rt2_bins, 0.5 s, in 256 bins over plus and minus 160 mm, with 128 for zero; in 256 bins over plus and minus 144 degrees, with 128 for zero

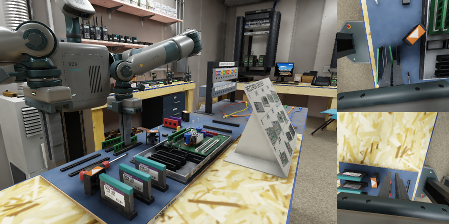R 508 -306 108, 0 0 -100, -100 -5 0, 13. L 431 -34 36, 0 0 -100, 99 14 0, 3. Camera 993 -475 325, -61 75 -24, 78 63 0

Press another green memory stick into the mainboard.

0 128 128 128 128 128 128 228 143 138 180 128 128 128 255
